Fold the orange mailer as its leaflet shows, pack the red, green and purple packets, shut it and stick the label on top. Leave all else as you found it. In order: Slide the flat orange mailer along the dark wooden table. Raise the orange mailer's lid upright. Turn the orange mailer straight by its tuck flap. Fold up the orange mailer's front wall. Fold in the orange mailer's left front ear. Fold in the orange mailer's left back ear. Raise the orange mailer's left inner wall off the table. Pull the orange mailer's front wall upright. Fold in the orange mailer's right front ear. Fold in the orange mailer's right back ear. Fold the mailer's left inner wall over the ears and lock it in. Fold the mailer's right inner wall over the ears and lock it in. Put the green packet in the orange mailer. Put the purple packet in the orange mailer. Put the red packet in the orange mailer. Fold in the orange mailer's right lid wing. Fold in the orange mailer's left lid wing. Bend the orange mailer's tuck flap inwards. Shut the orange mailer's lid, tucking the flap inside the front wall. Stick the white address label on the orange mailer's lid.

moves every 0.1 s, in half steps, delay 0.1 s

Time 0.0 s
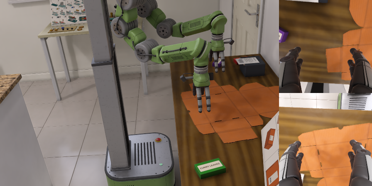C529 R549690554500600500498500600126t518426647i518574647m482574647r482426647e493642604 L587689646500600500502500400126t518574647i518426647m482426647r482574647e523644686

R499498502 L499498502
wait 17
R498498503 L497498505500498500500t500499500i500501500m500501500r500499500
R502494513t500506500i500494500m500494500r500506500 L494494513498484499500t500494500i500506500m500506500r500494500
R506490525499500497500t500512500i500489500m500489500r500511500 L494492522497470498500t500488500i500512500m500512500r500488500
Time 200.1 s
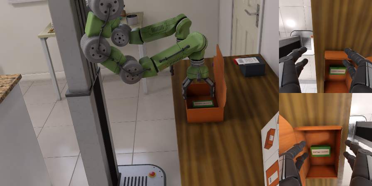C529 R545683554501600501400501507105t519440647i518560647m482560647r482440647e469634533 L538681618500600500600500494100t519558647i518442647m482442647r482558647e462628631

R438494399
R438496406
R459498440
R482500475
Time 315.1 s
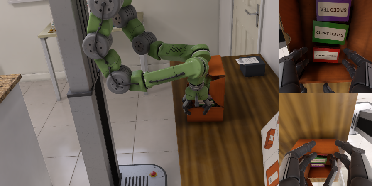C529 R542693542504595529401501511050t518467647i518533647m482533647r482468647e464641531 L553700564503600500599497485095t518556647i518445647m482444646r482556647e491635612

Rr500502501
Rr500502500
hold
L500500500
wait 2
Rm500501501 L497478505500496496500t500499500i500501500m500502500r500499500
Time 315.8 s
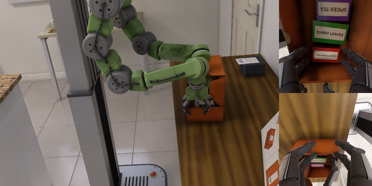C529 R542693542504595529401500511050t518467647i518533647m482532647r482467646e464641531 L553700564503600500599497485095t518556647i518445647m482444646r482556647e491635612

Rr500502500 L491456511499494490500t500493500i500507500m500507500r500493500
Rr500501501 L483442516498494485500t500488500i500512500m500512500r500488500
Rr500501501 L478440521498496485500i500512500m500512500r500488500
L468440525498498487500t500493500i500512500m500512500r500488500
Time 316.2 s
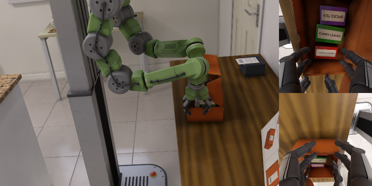C529 R543693542504595530401500511050t518467647i518533647m482533646r482468646e464641531 L551691566512599499599488489079t518547647i518453647m482453646r482548647e486636615

L459444529500500488500t500496500i500512500m500512500r500488500
Rm500501502r500501501 L442452533500500488500t500496500i500511500m500510500r500489500
L429460539500500488500t500494500i500505500m500505500r500495500
Rr500500501e495504501 L421468541500500493500t500491500i500503500m500504500r500496500e434490563
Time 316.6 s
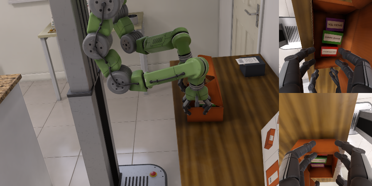C529 R542693542504595529401500511050t518467647i518533647m482533646r482468646e464641531 L540679573522598498597478489058t518540647i518466647m482466646r482534647e472636626

L421470541t500495500i500507499m500507499r500493499
L427468540t500485496i500525493m500525493r500475493
Rm500502502 L440462536t500497500i500501500m500500501r500499500
L458446531501500505500i500494502m500494502
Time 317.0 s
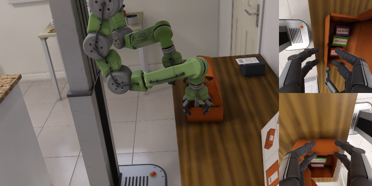C529 R542693542504596529401501511050t518467647i518533647m482532646r482467646e464642531 L525672581524597498597476489030t518527645i518481643m482481644r482520643e462633638

L474434524502500508500i500487503m500487503
L487454513r500506501
Rm500503502 L497482505
hold
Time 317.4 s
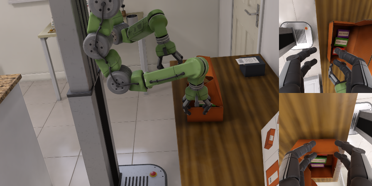C529 R542693542504596529401500511050t518467647i518533647m482532646r482467647e464642531 L521662584521598498597479489047t518532647i518468647m482468647r482531646e460629639

hold
hold
hold
Rm500503502r500500501 L528464501499502497500
Rm500504502 L557430499
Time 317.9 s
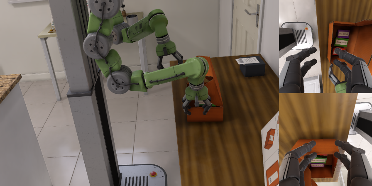C529 R542693542504596529401500511050t518467647i518533647m482532646r482467647e464642531 L521662584520598498597480489047t518532647i518468647m482468647r482532646e461628637

L581422498499502497500
L592442495500502500500
L602460490501500505500
L609472487501500510500
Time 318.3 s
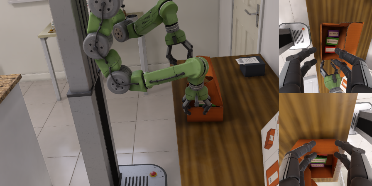C529 R542693542504596529401501511050t518467647i518533647m482532646r482467647e464642531 L538648583521598498597479488047t518532647i518468647m482468647r482532646e474621626

Rm500505502 L614488486502500513500
Re495504501 L617502485502500515500e606460450
L614514486501500517500e608460454
Rr500499501 L606524488501500517500e607466460
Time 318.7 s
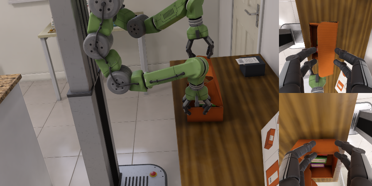C529 R542693542504596529401501511050t518467647i518533647m482533646r482468647e464642531 L560646580510600500599490487047t518532647i518468647m482468647r482532646e496612615

L589544489501500517500e595480467
L566558491501500517500
Rr500498501 L517562499502500513500
L469556505500500507500
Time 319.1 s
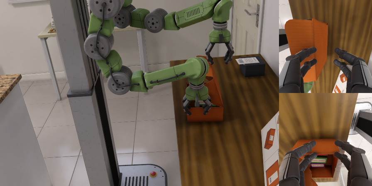C529 R543693542504595530401500511050t518467647i518533647m482533646r482468646e464642531 L577655579496600501599505487047t518532647i518468647m482468647r482532646e511609610

L427552509500500504500
Rr500497501 L410544513500500504500
Rr500497501 L410534513
Rr500497501 L418526511500500496500
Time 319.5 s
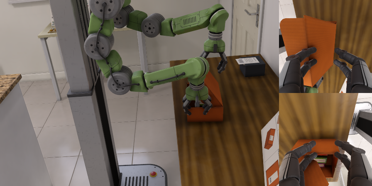C529 R542693542504595530401500511050t518467647i518533647m482533646r482468646e464642531 L564664580492600501599508487047t518532647i518468647m482468647r482532646e502615613

L425522508498500487500
L427518509497500482500
L433518510497500477500
Rm500505502 L443518509498500473500
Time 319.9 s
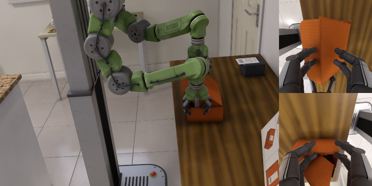C529 R542693542503595530401500511050t518467647i518533647m482532646r482467646e464642531 L549669582500600500599500487047t518532647i518468646m482468646r482532646e484623620

L465520507497500467500
Rm500506502 L485520502496500465500
L497522501494500464500
L500524500494500464500
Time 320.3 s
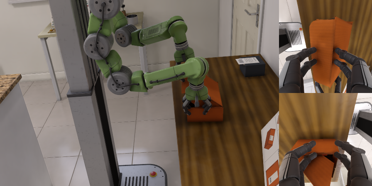C529 R542693542504595529401500511050t518467647i518533647m482532646r482467646e464642531 L541673583526596498596474488048t518532647i518468646m482468647r482532646e465631632

Rr500497502 L506526501494500464500
Rm500507502 L512530500494500464500t501500500
L517536499496500465500
L518542497497500467500
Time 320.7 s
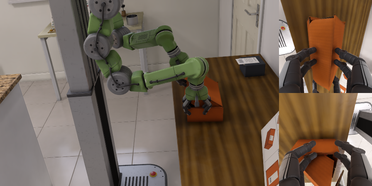C529 R542693542504596529401501511050t518467647i518533647m482532647r482467647e464642531 L543678583550586494586450489048t519532647i518468646m482468647r482532646e457635641

L507544500496502472500m500501500
L495540501496502479500t499500500
Rm500508502 L490526501
Rr500497501 L496510502498500496500
